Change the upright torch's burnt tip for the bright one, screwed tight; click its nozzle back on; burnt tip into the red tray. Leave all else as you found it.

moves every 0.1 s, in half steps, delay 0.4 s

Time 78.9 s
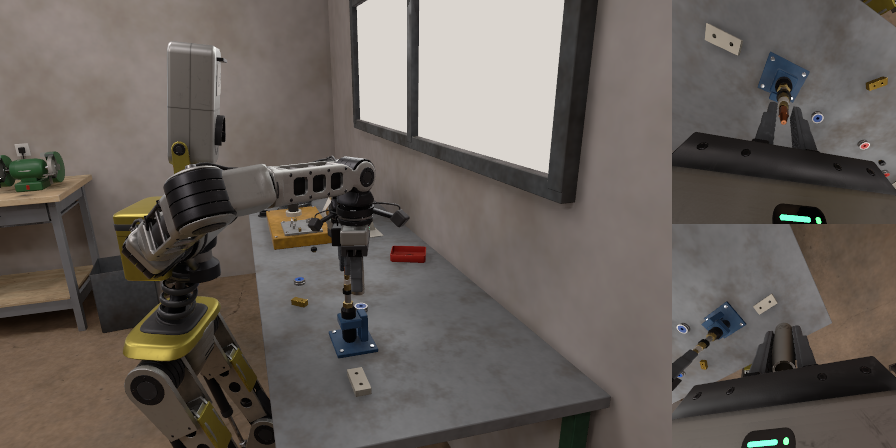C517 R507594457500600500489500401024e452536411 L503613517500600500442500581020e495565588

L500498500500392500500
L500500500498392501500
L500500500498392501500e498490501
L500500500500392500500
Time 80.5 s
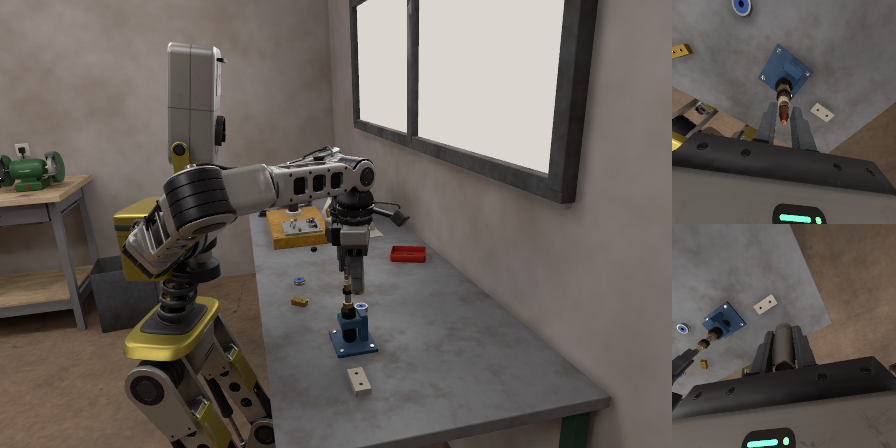C517 R508594457500600500489500401024e452536411 L503613517500600500572500431020e494556588

L500500500500508500500
L500500500500530500500
L500500500500554500500
L500500500500580500500e502506499
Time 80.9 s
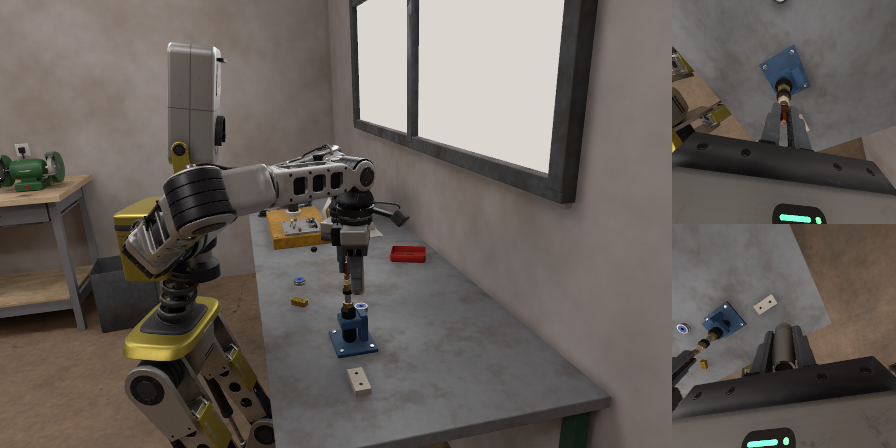C517 R507594457500600500489500401024e452536411 L503613517500600500588500452010e493556589

L500500500500598500500
L500500500500606500500
L500500500500608500500
L500500500500608500500e502508499
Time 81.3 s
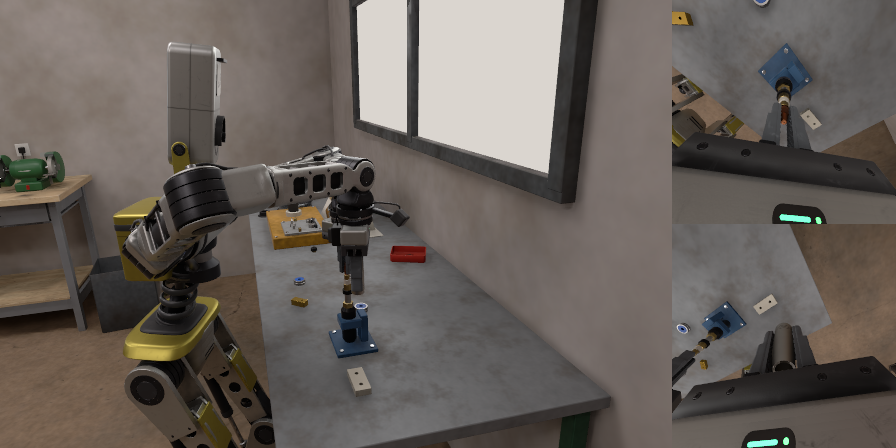C517 R508594457500600500489500401024e452536411 L503613517500600500563500422010e494557589

L500500500500608500500
L500500500500608500500
L500500500500608500500e502508499
L500500500500608500500
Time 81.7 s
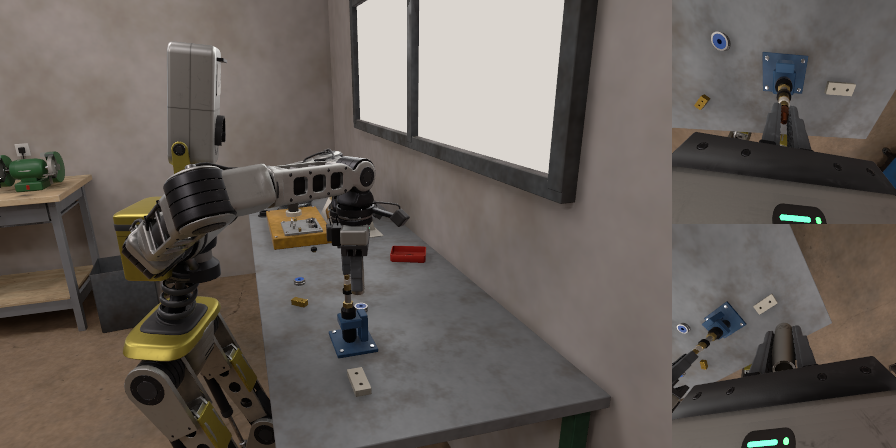C517 R508594457500600500489500401024e452536411 L503613517500600500486500401010e494560589

L500500500500608500500
L500500500500608500500e500504500
L500500500500608500500
L500500500500608500500
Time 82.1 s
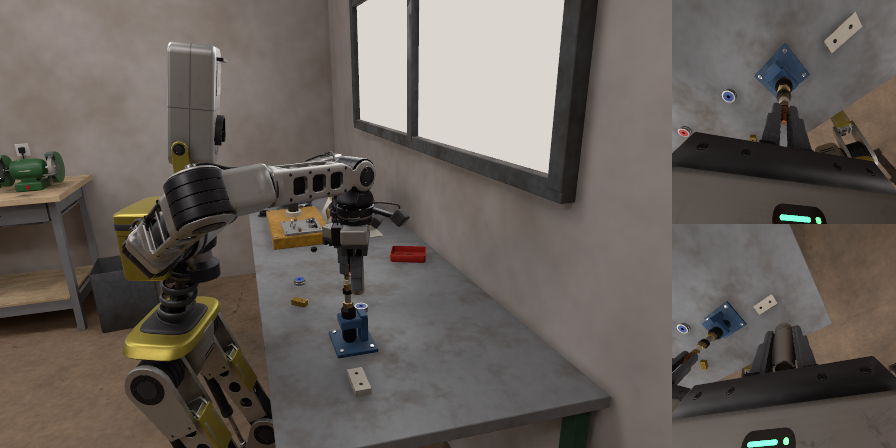C517 R508594457500600500489500401024e452536411 L503613517500600500417500444010e495562588

L500500500500608500500
L500500500500608500500e501506502
L500500500500608500500
L500500500500608500500
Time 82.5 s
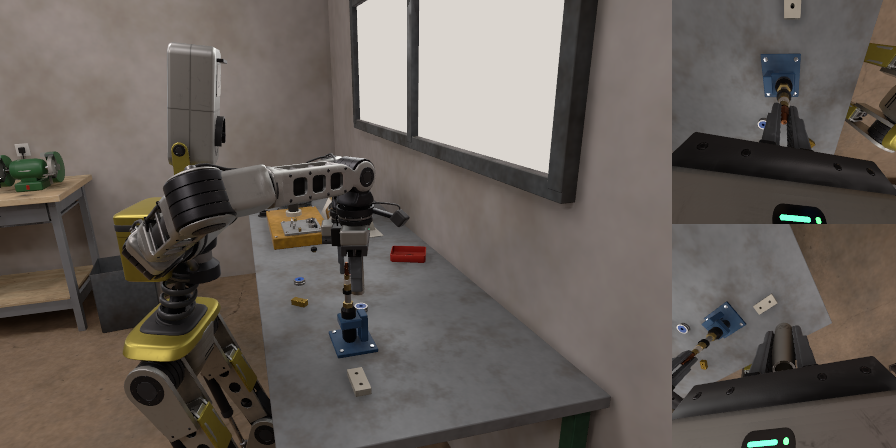C517 R508594457500600500489500401024e452537411 L503613517500600500403500523010e495564588

L500500500500608500500
L500500500500608500500e500504500
L500500500500608500500
L500500500500608500500
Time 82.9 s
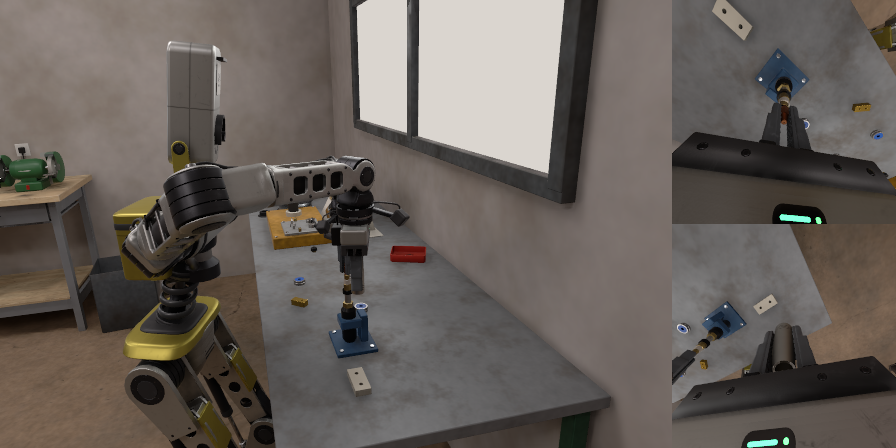C517 R508594457500600500489500401024e452536411 L503613517500600500452500588010e495566588

L500500500500608500500e500502500
L500500500500608500500
L500500500500600500500
L500500500500562500500
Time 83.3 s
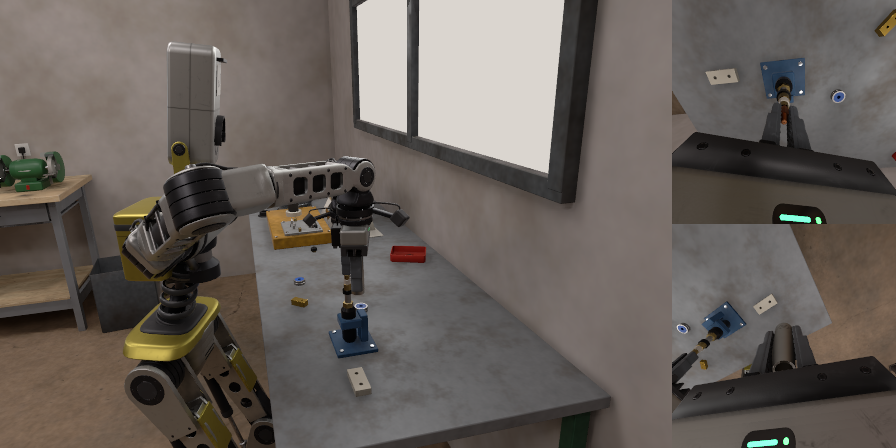C517 R508594457500600500489500401024e452536411 L503613517500600500532500595010e495567588

hold
hold
L500500500500500500500
hold
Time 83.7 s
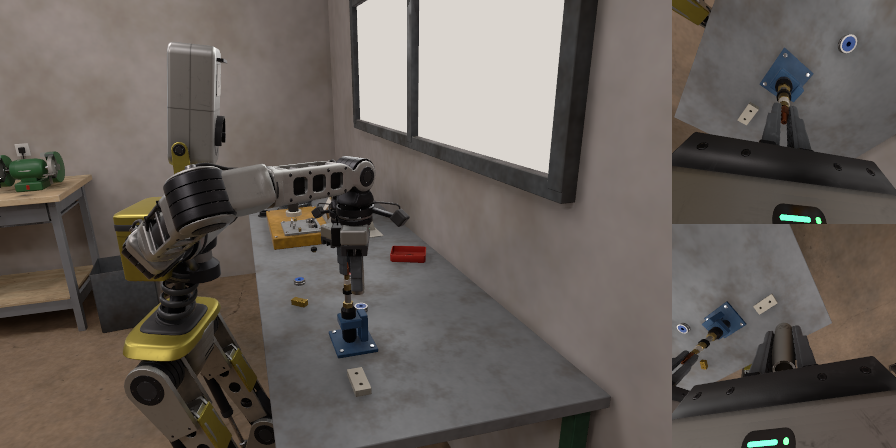C517 R508594457500600500489500401024e452536411 L503613517500600500584500554010e495568588

L500500500500500500510
L500500500500498500500
L500500500500496500500
L500500500500494500500
L500500500500488500500
L500500500500452500500
